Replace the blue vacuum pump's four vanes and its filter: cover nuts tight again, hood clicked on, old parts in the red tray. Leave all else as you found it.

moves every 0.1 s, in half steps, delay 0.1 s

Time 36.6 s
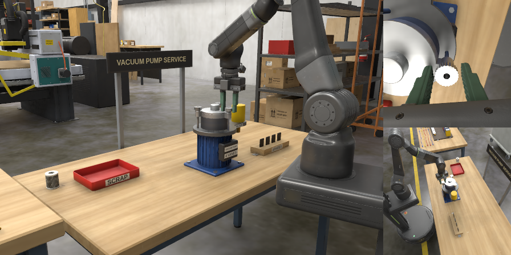C514 R541569578500600500577500436037e577449519

R502500499500604500482
R502500499501564502500
R500498497501512502500
R500498497500454500500
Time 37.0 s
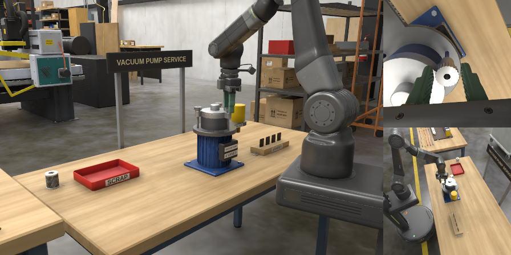C514 R541569578500600500528500404037e577449519

R502498499500412500500
R500500497500392500500
R500500497500388500500
R502500496500388500500
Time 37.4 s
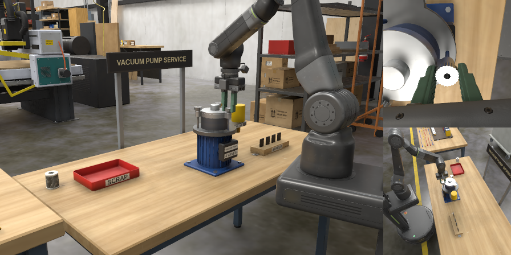C514 R541569578499600500580501440028e577449519

R502500496500390500500
R502500496500388500500
R502500496500388500500
R502500496500388500500
